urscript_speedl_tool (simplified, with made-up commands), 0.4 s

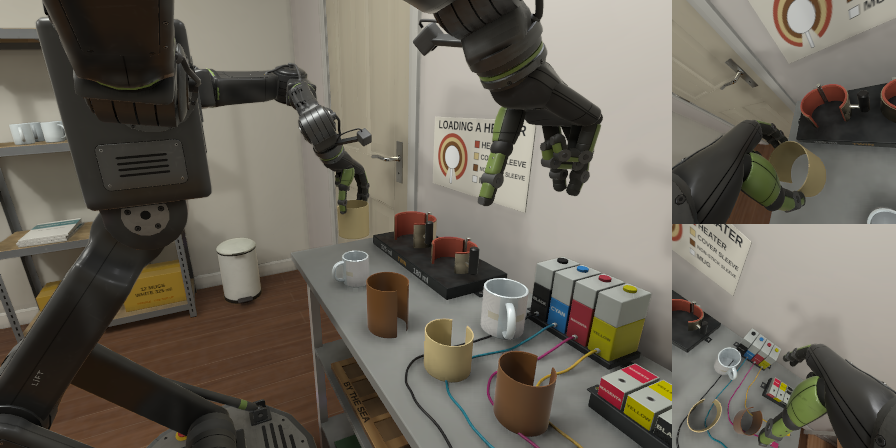R 218 111 415, 0 100 0, 94 0 33, 96, tips 15 -12 123, 24 105 124, 6 106 125, -10 40 67, -21 39 59. L 29 247 871, 1 100 -1, -54 0 -84, 73, tips 15 -2 124, 24 -90 125, 6 -90 125, -10 -42 58, -22 -41 52. Base. Camera 394, -2 32 95, 100 5 0

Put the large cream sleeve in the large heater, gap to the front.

right: speedl(in_tool([0.000, 0.000, 0.000, 0.00, 0.00, 0.00]), a=5)
right: rq_move(0)
right: set_thumb([0.000, 0.000, 0.000])
right: set_index([0.000, 0.000, 0.000])
right: set_middle([0.000, 0.000, 0.000])
right: set_ring([0.000, 0.000, 0.000])
right: set_little([0.000, 0.000, 0.000])
left: speedl(in_tool([0.120, -0.117, -0.111, 0.00, 0.02, -0.49]), a=5)
left: rq_move(101)
left: set_thumb([0.000, 0.000, 0.000])
left: set_index([0.000, 0.000, 0.000])
left: set_middle([0.000, 0.000, 0.000])
left: set_ring([0.000, 0.000, 0.000])
left: set_little([0.000, 0.000, 0.000])
set_base([0.000, 0.000, 0.000])
